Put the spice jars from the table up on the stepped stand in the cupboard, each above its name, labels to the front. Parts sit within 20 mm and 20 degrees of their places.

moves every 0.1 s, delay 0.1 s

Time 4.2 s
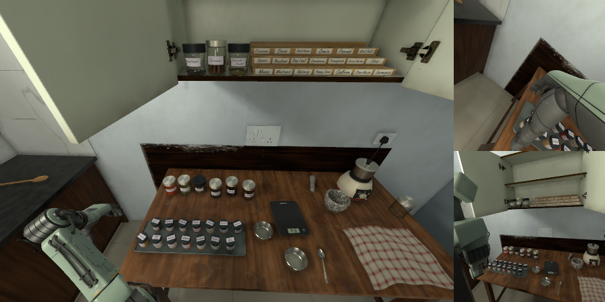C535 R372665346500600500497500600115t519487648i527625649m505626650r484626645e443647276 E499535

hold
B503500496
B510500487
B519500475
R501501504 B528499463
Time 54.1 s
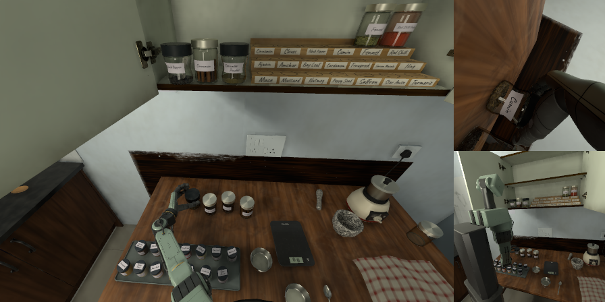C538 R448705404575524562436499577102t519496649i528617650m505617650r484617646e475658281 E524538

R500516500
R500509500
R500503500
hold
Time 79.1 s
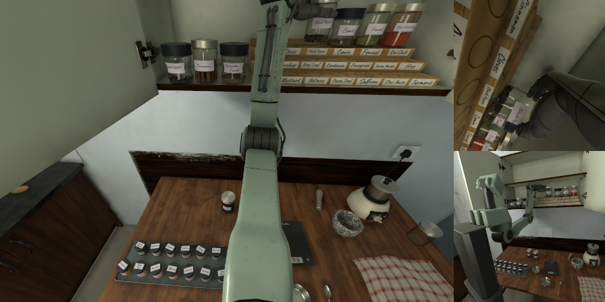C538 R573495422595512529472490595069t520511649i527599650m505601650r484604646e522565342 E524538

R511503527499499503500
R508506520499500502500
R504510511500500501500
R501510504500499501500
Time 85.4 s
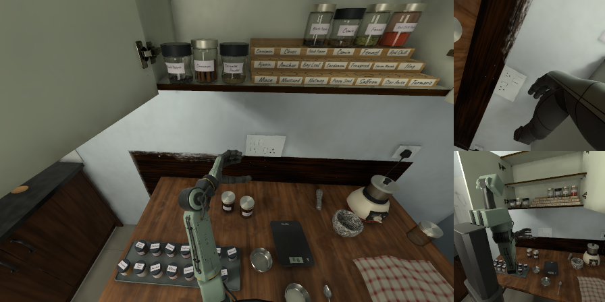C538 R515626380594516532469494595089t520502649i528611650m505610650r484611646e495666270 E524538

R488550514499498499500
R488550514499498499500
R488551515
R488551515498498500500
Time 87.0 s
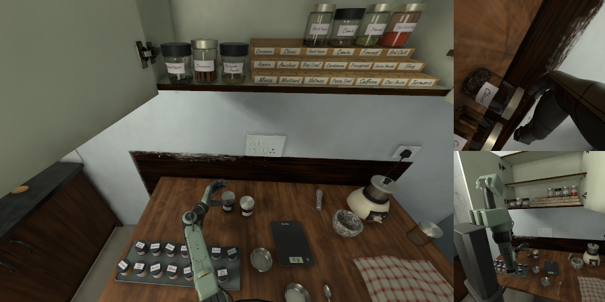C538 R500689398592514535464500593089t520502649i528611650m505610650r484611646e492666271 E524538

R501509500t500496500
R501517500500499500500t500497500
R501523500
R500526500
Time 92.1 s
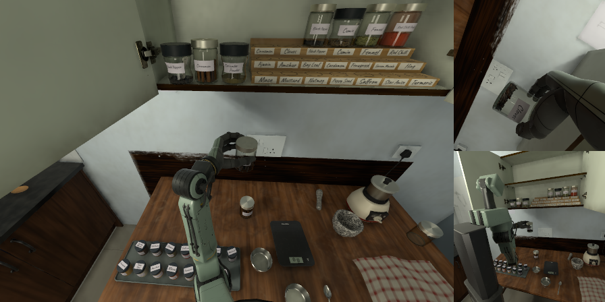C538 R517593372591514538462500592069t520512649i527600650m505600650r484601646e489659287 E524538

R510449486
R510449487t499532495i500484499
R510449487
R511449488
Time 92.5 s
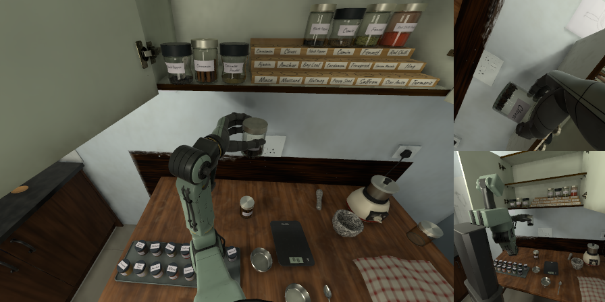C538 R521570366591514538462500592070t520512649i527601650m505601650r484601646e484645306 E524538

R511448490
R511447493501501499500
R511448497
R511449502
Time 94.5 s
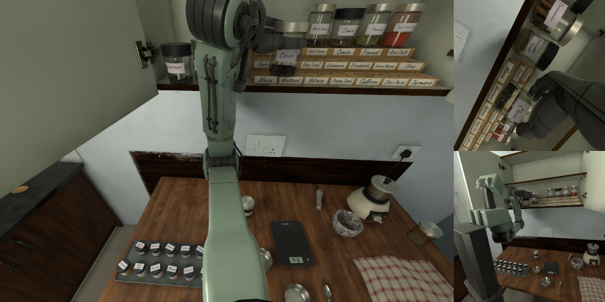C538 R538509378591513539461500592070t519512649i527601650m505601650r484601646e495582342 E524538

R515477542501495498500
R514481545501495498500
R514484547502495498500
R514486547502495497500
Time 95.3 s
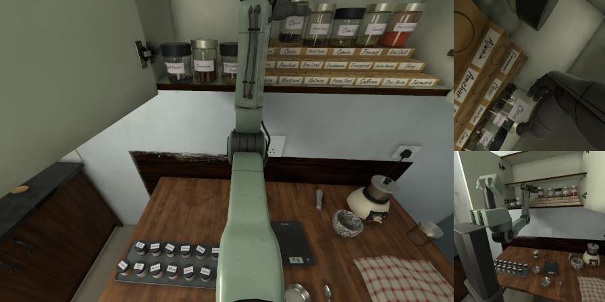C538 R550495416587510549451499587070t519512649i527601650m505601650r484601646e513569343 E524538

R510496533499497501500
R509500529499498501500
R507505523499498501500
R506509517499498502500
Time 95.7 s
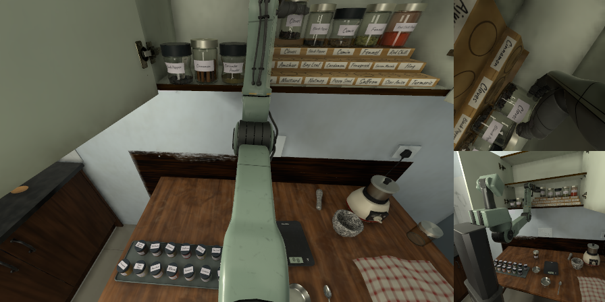C538 R554495431585512551449500586070t519512649i527601650m505601650r484601646e517562342 E524538

R504511510
R501511504
R500507501
hold
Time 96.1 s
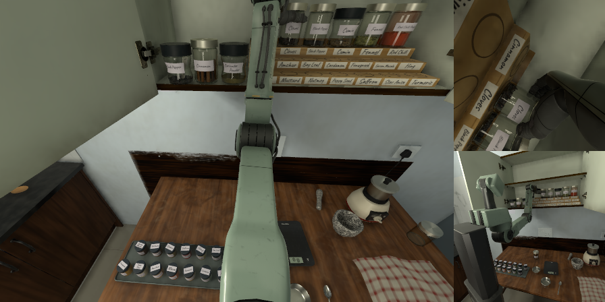C538 R555500435584514552448500585070t519512649i527601650m505601650r484601646e518563342 E524538

hold
R500500499t500523497i500488499m500493499r501497500
Rt500508500i500496500m500497500r500499500
Rt500499500i500501500m500501500r500501500
hold
Ri500501500m500501500r500501500
Rt499500500i500501500m500501500r500501500
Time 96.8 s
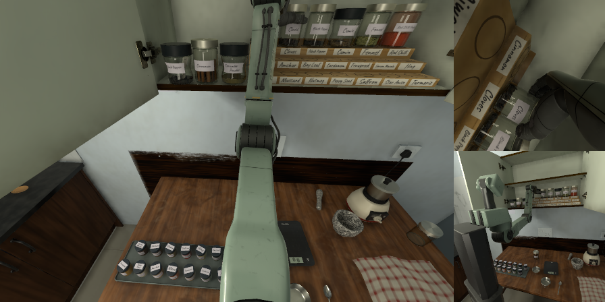C538 R555500435584514552447500585074t519509649i527602650m505602650r484603646e519564342 E524538

Rt500498500i500503500m500503500r500503500
Rt500493500i500507500m500506500r500507500
Rt500491500i500509500m500509500r500509500
Rt500494500i500506500m500506500r500506500
Rt500498500i500501500m500502500r500502500
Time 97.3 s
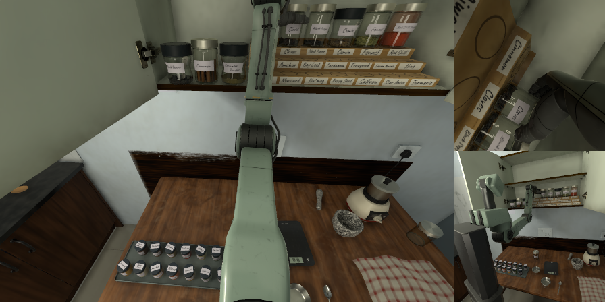C538 R555500435584514552447500585089t519502649i527610650m505610650r484611646e519564342 E524538

Rt501501500
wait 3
R493500496
R486500491
R480500486
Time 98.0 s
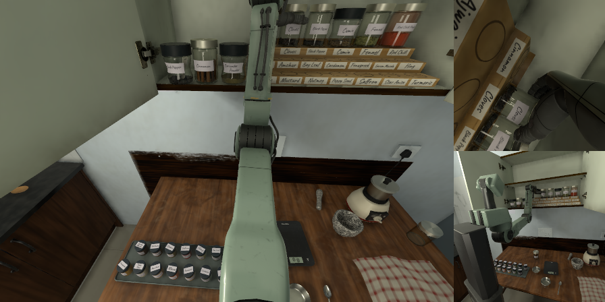C538 R553500433584514552447500585089t520502649i527610650m505610650r484611646e518565342 E524538

R479500481
R480501473
R483502465500501501500
R489503457501501502500
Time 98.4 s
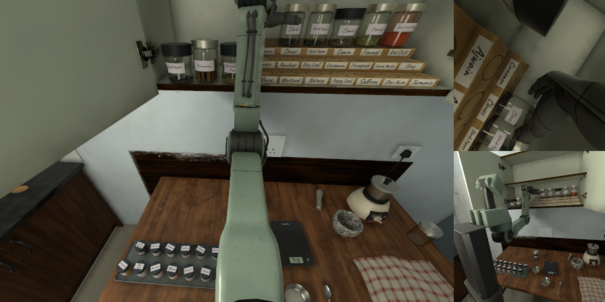C538 R544500423584513552447500585089t520502649i527610650m505610650r484611646e512569343 E524538

R495504451
R499507447500502501500
R502510447501503502500
R501515449501503501500
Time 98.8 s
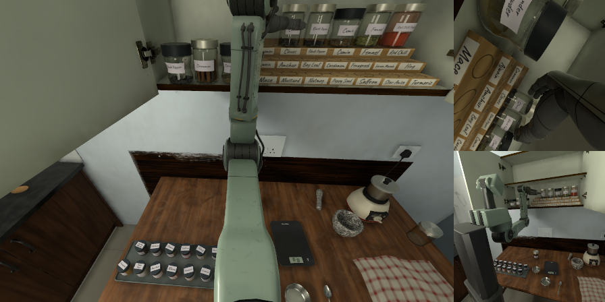C538 R542503402584513552448497585089t520502649i527610650m505610650r484611646e510576343 E524538

R499521451501504500500
R495528455501505500500
R490532459501506500500
R486536462500506499500
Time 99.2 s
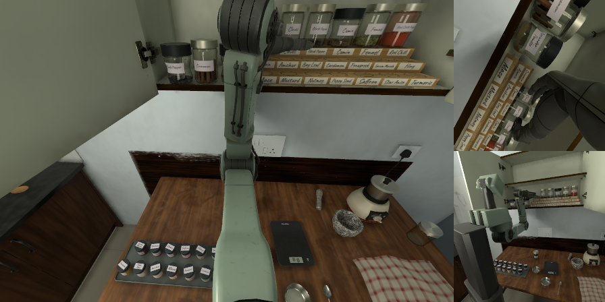C538 R541513381587512549452495587089t520502649i527610650m505610650r484611646e507585342 E524538

R483539466500506499500
R483542470499505500500
R484544475498504501500
R487545481496504502500
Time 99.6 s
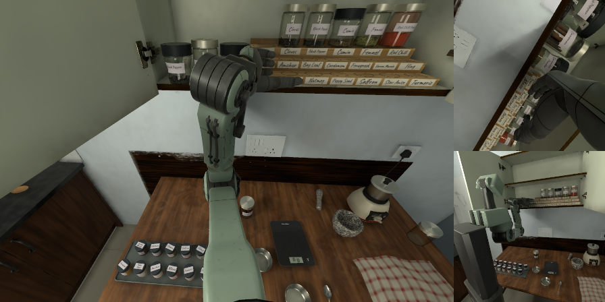C538 R534530366590510543457495590089t520502649i527610650m505610650r484611646e495601337 E524538

R489545489495503502500
R490545497495502502500
R491545504495501503500
R494547510496499503500
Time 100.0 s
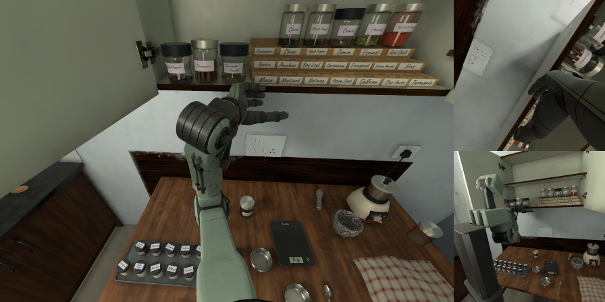C538 R529550363591515540460500592089t520502649i527610650m505610650r484611646e487619328 E524538

R496549514496498503500
R498550516497496502500
R499551516498495502500
R500552514499494502500
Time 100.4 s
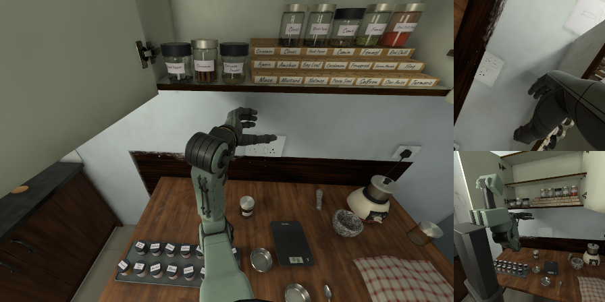C538 R527572369588520543456503590089t520502649i527610650m505610650r484611646e490638315 E524538

R500552513500492502500
R501553510500492502500
R502554508500491502500
R502554507501491502500
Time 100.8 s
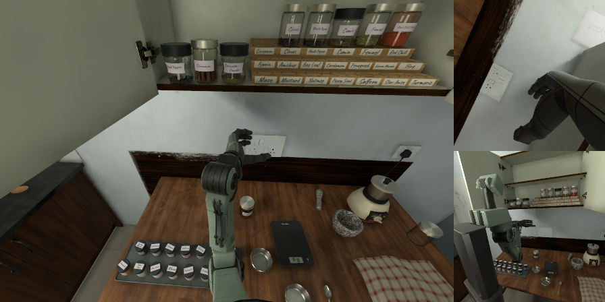C538 R527596375583523551447502585089t520502649i527610650m505610650r484611646e499656295 E524538

R502553506501491502500
R501554506501491502500
R501555506501491502500
R501554506501492502500
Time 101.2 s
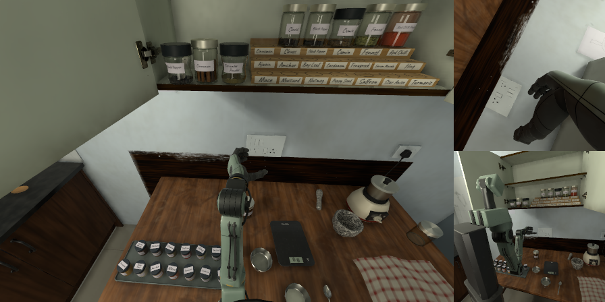C538 R527620378574525562436499577089t520502649i527610650m505610650r484611646e505667270 E524538

R501553506501492502500
R501554506501492502500
R502555506501493501500
R501554507501493501500
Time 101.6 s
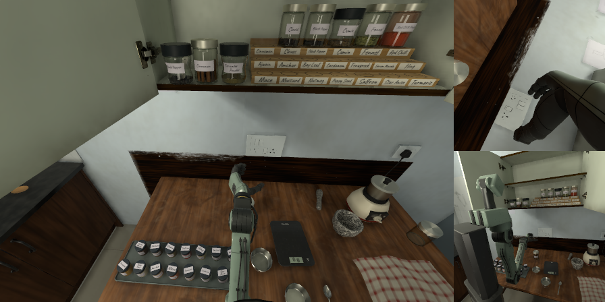C538 R527644381566526570428496569089t520502649i527610650m505610650r484611646e506671250 E524538

R501554507501493502500
R501553508500494502500
R500553509500494501500
R500550508500495501500
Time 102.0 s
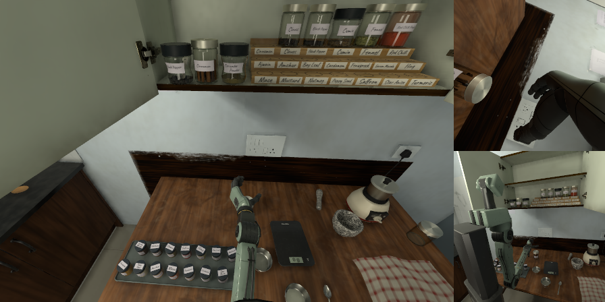C538 R527667385558527577422493562089t520502649i527610650m505610650r484611646e505671241 E524538

R500546507500496501500
R500538507500496501500
R500529505500497501500
R500516503
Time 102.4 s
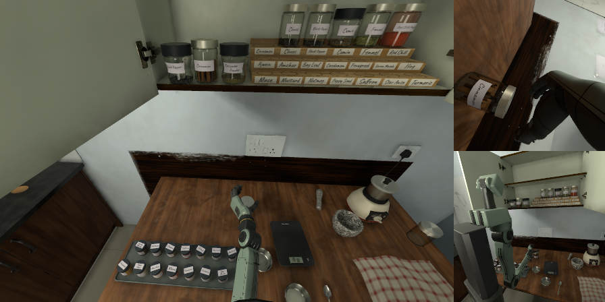C538 R527686388553527580418492557089t520502649i527610650m505610650r484611646e505671241 E524538

R500505501
hold
hold
R500507500t500498500i500502500m500502500r500502499
R500515500t500496500i500504500m500504500r500504499
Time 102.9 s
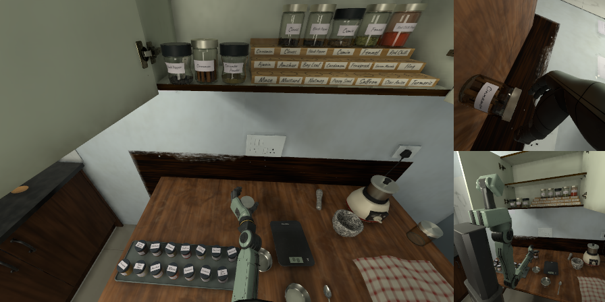C538 R527689388553527580418491557089t520502649i527610650m505610650r484611646e506671242 E524538

R499523501500501500500r500503500
R499527501
R499528500
R500526500
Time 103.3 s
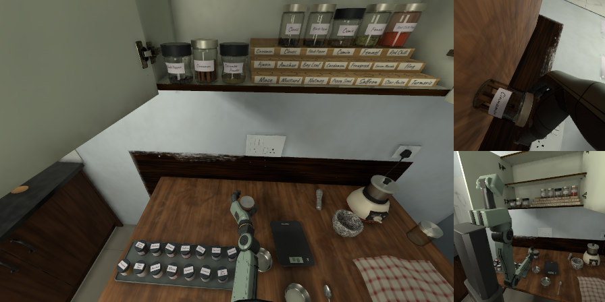C538 R527698389553528580419491557097t520498649i527614650m505614650r484615646e506671243 E524538

R500522500
R500516500
R500508499500500500500
hold
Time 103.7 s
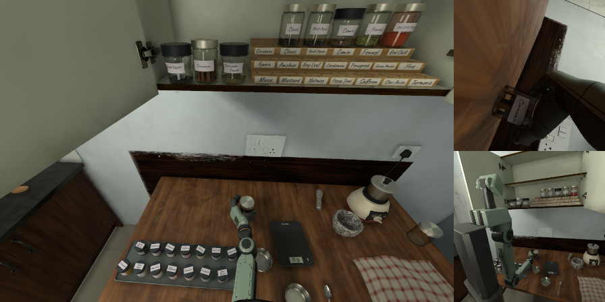C538 R527708389553527580419491557097t520498649i527614650m505614650r484615646e506671244 E524538

hold
R500500500
Rt500502500i500499500m500499500r500499500
Rt500505500i500496500m500495500r500496500
R500500500t500508500i500492500m500492500r500492500
Rt500510500i500490500m500490500r500490500
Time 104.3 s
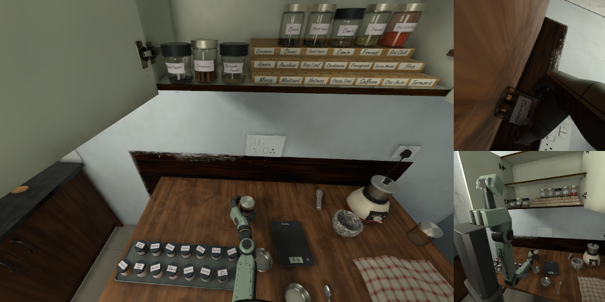C538 R527708389554527580419491558093t520500649i527612650m505613650r484613646e506671244 E524538

Rt500511500i500489500m500489500r500489500
Rt499506500i500496500m500495500r500494500
Rt500510500i500496500m500498499r500499500
Rt501527497i500488499m500494498r500497500
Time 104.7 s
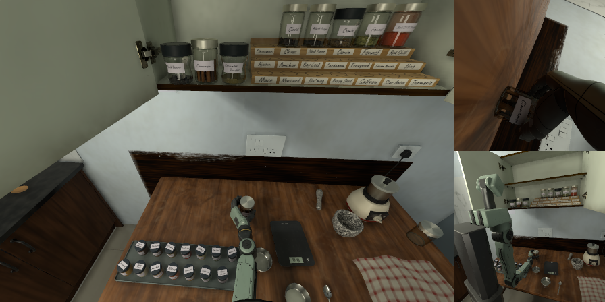C538 R527708389554527580419491558073t520509649i527601650m505602650r484604646e506671244 E524538

Rt503542493i499479498m500489498r500494500
Rm500488498
Rt503543491i499476497m501484498
Rr501493499
Rt503542491
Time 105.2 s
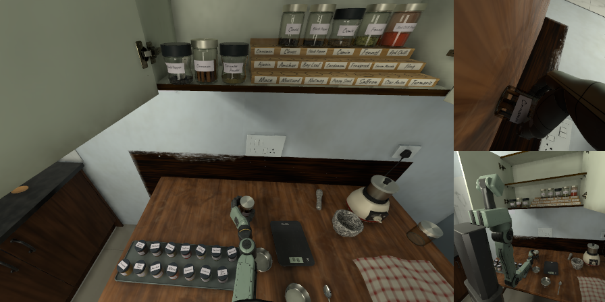C538 R527708389554527580419492558069t520512649i527599650m505602650r483603645e506671244 E524538

Rt502540492i500478497m500486498
Rt502537493i500480497
Rt502533495i500482498m500488499r500494500
R500497500t501530495i500484498m501489498r500495500
R500493500t501528496i500485499m501490499
R500487500t500527497i500486499
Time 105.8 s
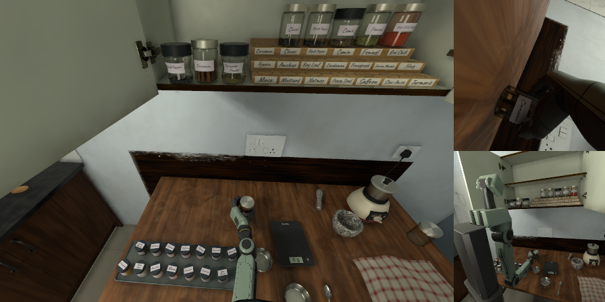C538 R527708388554528580419492558070t521511649i527599650m505601650r483603645e506671244 E524538

R500481500m500491499
R500475499t498528496i499485499m500490499r501496500
R499470499500501500500t498531495i499484498
R499467498500502500500t499533495i499483498m501489498r501495500
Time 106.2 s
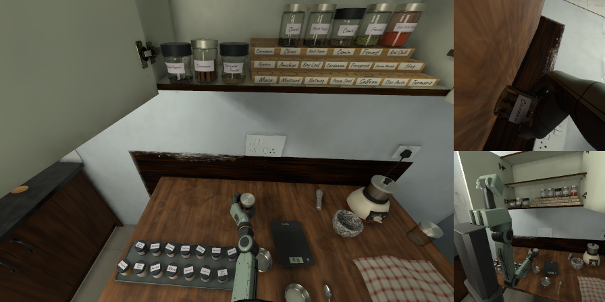C538 R527699388554528580419491558070t522511649i527599650m505601650r484602645e506671242 E524538

R498465497501503500500t499534494i500482498
R498463496501503500500
R498461495500504500500t498534494
R497460494500504500500
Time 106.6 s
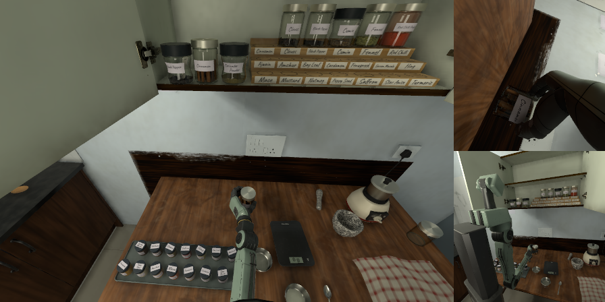C538 R526683387557528578421491561069t522511649i528599650m505601650r484602645e505671240 E524538

R496456493501505500500
R496452493501506500500t498532495i499484498
R496448493500507500500t497531495r500496500
R496446492500508500500
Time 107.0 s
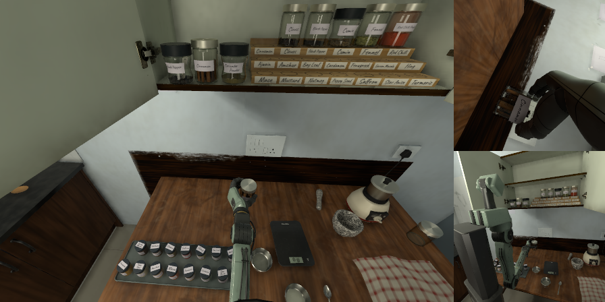C538 R525664383563528573426491567069t521511649i527599650m505601650r484602645e505671240 E524538

R496446491500509500500t497530496i500485499m500490499
R495445491501509500500t498529496
R495445491501508500500
R495445492500508500500
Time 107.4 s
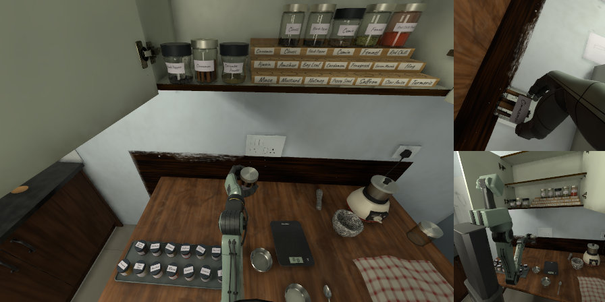C538 R523640379572528564436491576070t521511649i528599650m505601650r484603646e505671248 E524538

R496446492500509499500
R496446492500509499500
R496446492500508500500
R496445493500508500500
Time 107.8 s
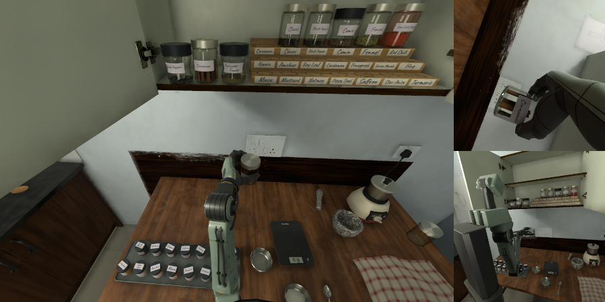C538 R522616375579527554446491584070t521511649i528599650m505601650r484603646e502668265 E524538

R497446493500508499500
R498447493500507499500
R499447492499507500500
R500447491499506500500
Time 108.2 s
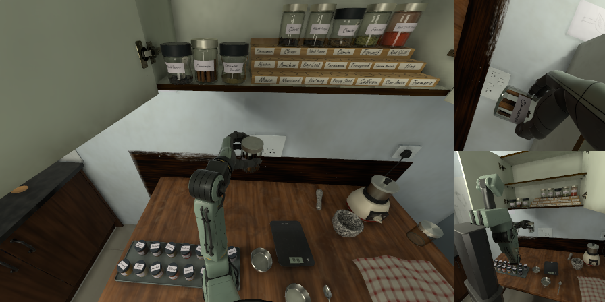C538 R521593371585527545456491589070t521511649i528599650m505601650r484603646e494659289 E524538

R501448490500505500500
R503449489501504500500
R504452489500503500500
R505455491500502499500
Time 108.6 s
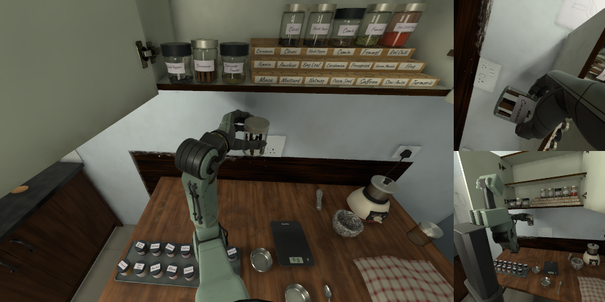C538 R522570366588528539462491592070t521511649i528599650m505601650r484603646e486641311 E524538

R505459495500502499500
R506463498t497530496
R505469502501501500500
R505473505
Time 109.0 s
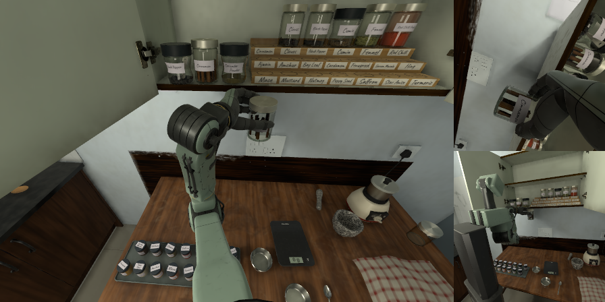C538 R524553364589527537464491593070t520511649i528599650m505601650r484603646e483622325 E524538

R504478506500501500500
R503483506t498532495i499484498
R502487505
R501491503
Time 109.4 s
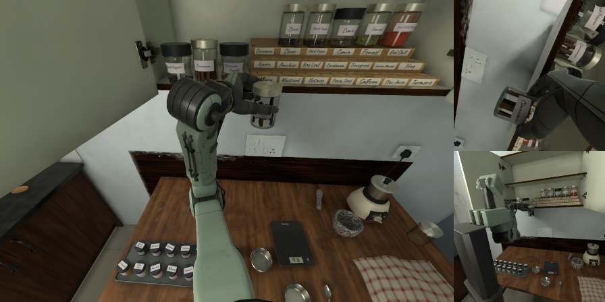C538 R526545367589528536465491593070t520511649i527599650m505601650r484603646e483612331 E524538

R501494502
hold
hold
hold
R500497499
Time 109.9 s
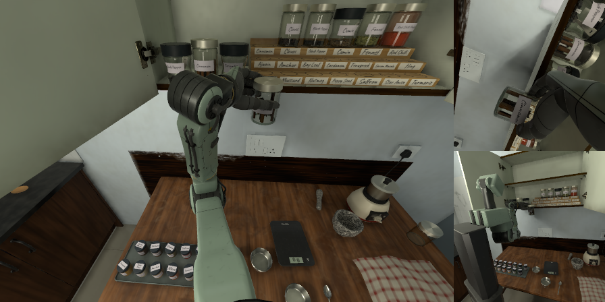C538 R526543368589527536465491593070t520511649i527599650m505601650r484603646e484609332 E524538

R500491499e499492499
R500483499e499484499
R500476499e499477500
R500472499e499473502
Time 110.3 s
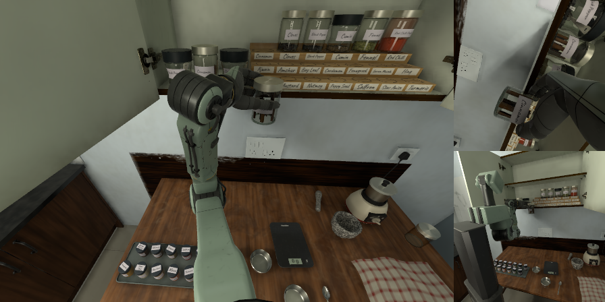C538 R526543367589527536465491593070t520511649i527599650m505601650r484603646e484610332 E524538

R500473500e499474502
R500478500e499478500
R500478500e499479500
R500478499e499479500
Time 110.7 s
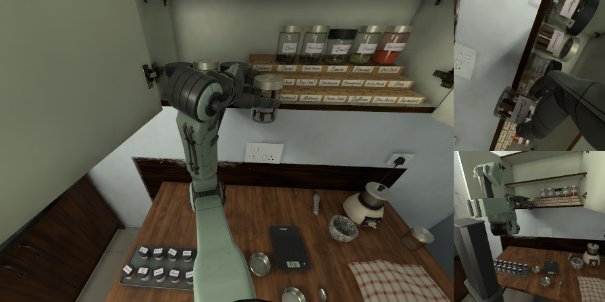C538 R526541368589527536465491593070t519511649i527599650m505601650r484603646e484609333 E524538

R500478499e499479500
R500482499t500531495e500484498
R500489500e500491497
hold
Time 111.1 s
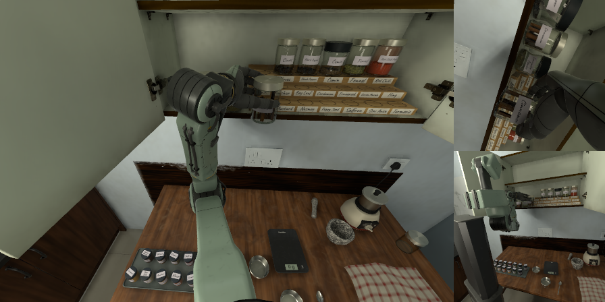C538 R526542367589527536465491593070t520511649i527599650m505601650r484603646e484609333 E524538

hold
hold
Rt499530496i500485499
hold
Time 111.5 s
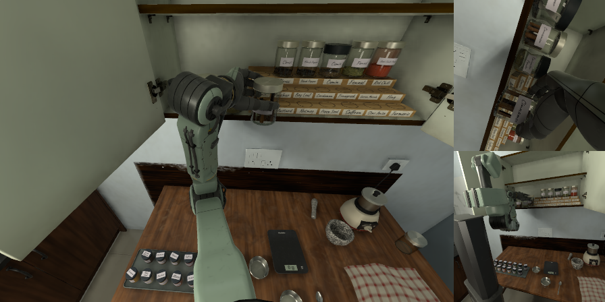C538 R526543368589527536465491593070t520511649i527599650m505601650r484603646e484610332 E524538

R500498500
R501496501
R502492503
R503488506
R505485509500499500500
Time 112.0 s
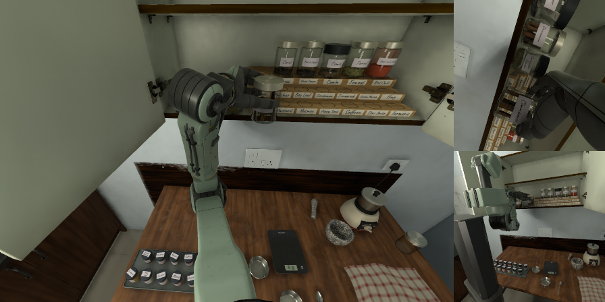C538 R527541368589527536465491593070t520511649i528599650m505601650r484603646e485608333 E524538

R506483511500498499500
R506482514501497499500
R505484516501496500500
R504486516500496501500
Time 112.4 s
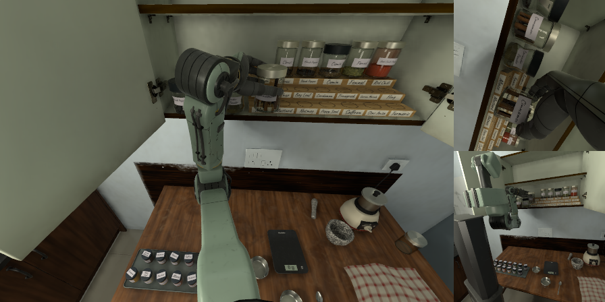C538 R529535374588527538463491592070t520511649i528599650m505601650r484603646e489602336 E524538

R504488516500496500500
R503490517500496500500
R503492517500496500500
R503493517500496500500
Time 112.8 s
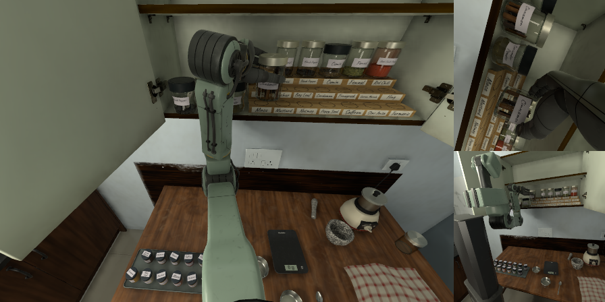C538 R530530381586528543458491590070t520511649i528599650m505601650r484603646e494597339 E524538

R502494516500496500500
R502495517501495500500
R501496517501495499500
R501496517500496499500
